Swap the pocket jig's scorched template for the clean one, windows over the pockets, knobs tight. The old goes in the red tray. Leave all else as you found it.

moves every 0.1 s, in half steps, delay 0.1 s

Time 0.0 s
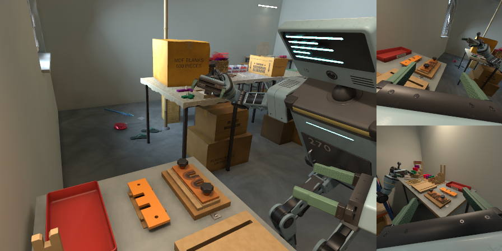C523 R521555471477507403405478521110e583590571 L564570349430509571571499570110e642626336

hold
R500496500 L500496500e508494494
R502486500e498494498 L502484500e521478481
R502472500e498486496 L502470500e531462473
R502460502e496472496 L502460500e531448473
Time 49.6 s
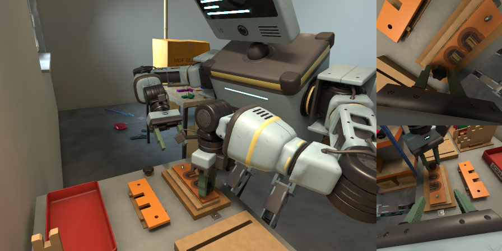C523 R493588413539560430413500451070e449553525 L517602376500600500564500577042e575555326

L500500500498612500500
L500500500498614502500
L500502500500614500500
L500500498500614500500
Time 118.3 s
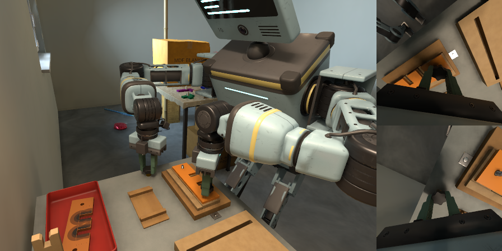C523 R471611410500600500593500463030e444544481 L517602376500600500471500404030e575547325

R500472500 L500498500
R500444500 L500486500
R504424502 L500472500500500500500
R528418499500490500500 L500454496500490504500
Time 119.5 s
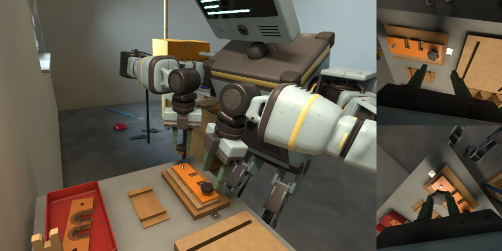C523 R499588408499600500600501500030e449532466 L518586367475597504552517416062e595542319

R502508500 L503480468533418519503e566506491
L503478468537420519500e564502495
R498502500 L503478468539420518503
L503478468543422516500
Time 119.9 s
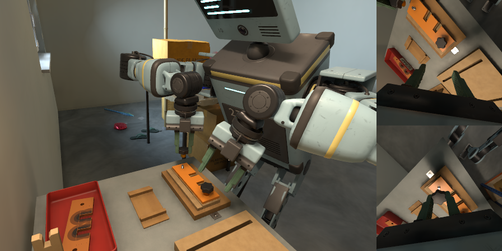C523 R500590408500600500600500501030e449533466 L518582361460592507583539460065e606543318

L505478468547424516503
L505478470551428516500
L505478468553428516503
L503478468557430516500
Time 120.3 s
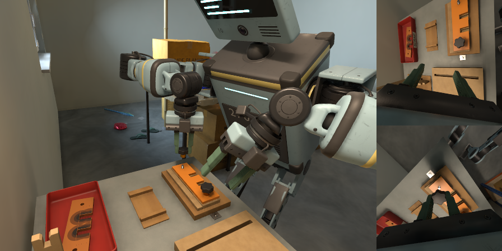C523 R500590408500600500600500501030e449533466 L519577354445583509582552524071e619546318

L503478468559432516503e557498512
L505478468563436514500
L505476468563440514500
L505480472559450512500
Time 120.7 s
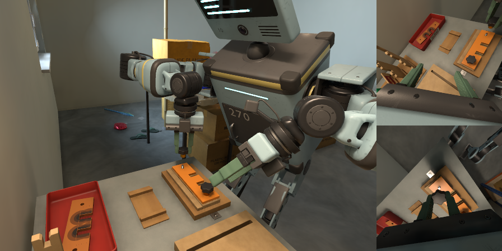C523 R500590408500600500600500501030e449533466 L520572346430570511545532583077e634547321

L503482476550458510503
L503488482538470506500
L502492488524480505500
L500496496512490504500
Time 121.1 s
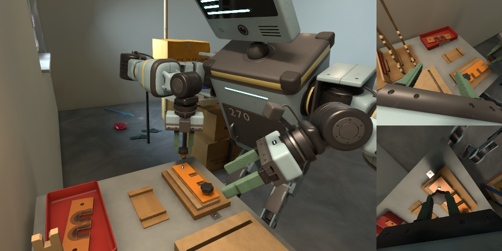C523 R500590408500600500600500501030e449533466 L521569342423562512520505598080e639547323

hold
L500500500
hold
R500502500
R500508500
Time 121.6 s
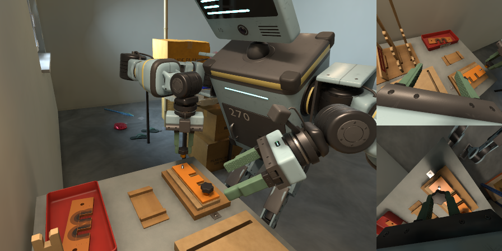C523 R500590408500600500600500501030e449533466 L521568341421560512515500599080e640547324

R500516500
R500526500
R500530500
R500526500
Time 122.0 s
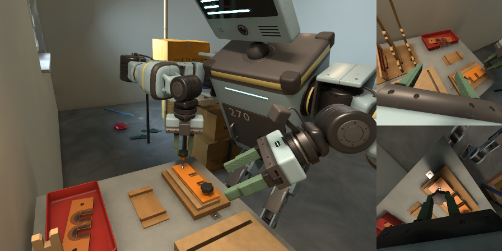C523 R500593408500600500600500501030e449535466 L521568341421560512515500599080e640547324

R500520500
R500516500
R500512500
R500510500
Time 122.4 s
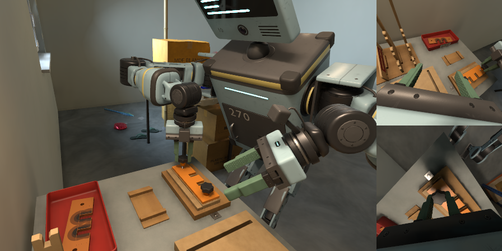C523 R500599408500600500600500501030e449538466 L521568341421560512515501599080e640547324

R500510500
hold
hold
R500502500500546500500e498496502
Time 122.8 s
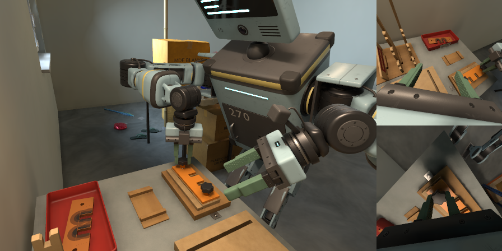C523 R499600408500600500600500501030e449538466 L521568341421560512515501599080e640547324

R500502500498590500500
R500502500498608500500
R500502500498614500500e500498500
R502502500498616500500
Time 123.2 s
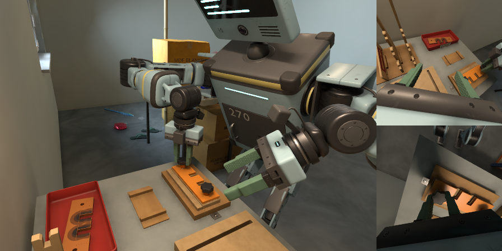C523 R499600408500600500588500452030e449538466 L521568341421560512515501599080e640547324

R502502500498614500500
R502502500496614500500e498496504
R502502500496614500500
R502502500496612500500
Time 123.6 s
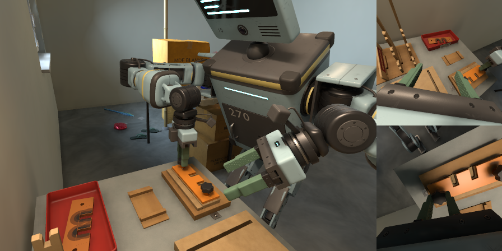C523 R499600408500600501522501402030e449538465 L521568342421560512516501599080e640547324

R502502500496614500500e500500500
R502502500496614500500
R502502500496614500500
R502502500496614500500e500496502
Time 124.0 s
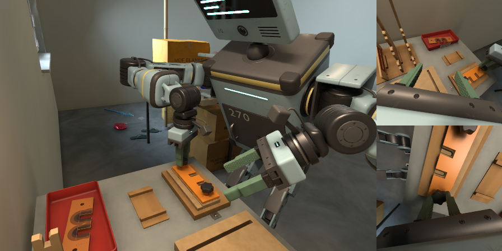C523 R499600409500600501443501418030e449537466 L521568341421560512515500599080e640547324

R502502498496614502500
R502502498496614502500
R502502498496614502500
R500502498496612502500e502496498
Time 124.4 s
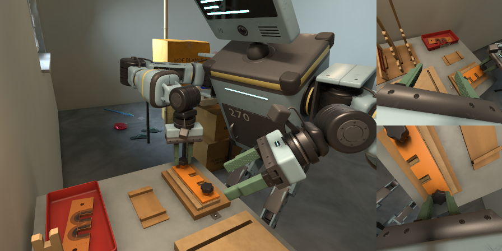C523 R499600409501600501400501498030e449538466 L521568342421560512515501599080e640547324

R500502498496612502500
R500502498496614502500
R500502498498614502500e498496502
R500502498498614502500
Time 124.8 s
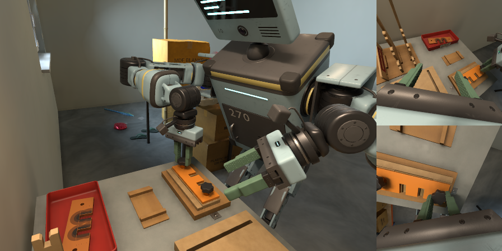C523 R500600409501600501431500573030e449537466 L521568342421560512515501599080e640547324

R500500498498612502500
R500500498498612502500e498496502
R500500500498606502500
R500500500498568502500
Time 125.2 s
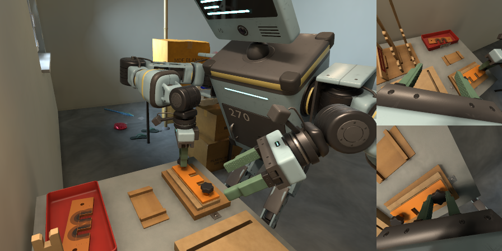C523 R500600408501600501507499600030e449536466 L521568341421560512515501599080e640547324

hold
R500500500498504502500
hold
hold
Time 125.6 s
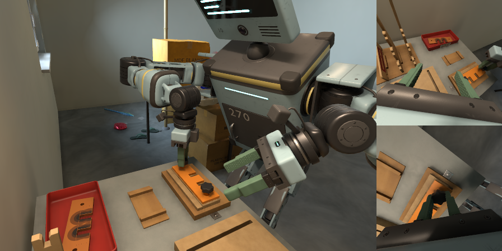C523 R500600408501600501527499596030e449537466 L521568341421560512515501599080e640547324

R500500500498498502512
R500500500498492502500
R500500500498476502500
R500500500500454502500
